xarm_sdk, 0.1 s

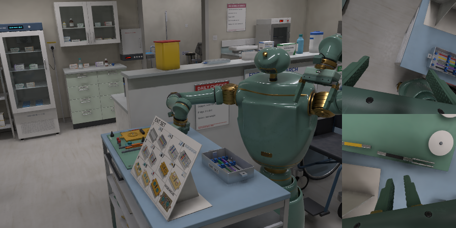R 480 -344 95, -2 -22 -97, -100 10 0, 20. L 477 262 389, 41 -18 -89, -38 -93 1, 110. Base. Camera 1574 504 679, -75 -60 -29, -61 79 -5
right.set_servo_cartesian([479.7, -343.6, 95.3, 180.0, -13.0, -95.5])
right.set_gripper_position(153)
left.set_servo_cartesian([476.9, 261.9, 388.6, 179.5, -26.5, -22.1])
left.set_gripper_position(850)
base.move(0.0, 0.0, 0.0)

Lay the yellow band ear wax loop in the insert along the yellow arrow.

right.set_servo_cartesian([498.3, -371.3, 94.6, 180.2, -15.6, -77.0])
left.set_servo_cartesian([476.8, 262.0, 388.6, 179.6, -26.5, -22.1])
base.move(0.0, -0.2, 0.0)
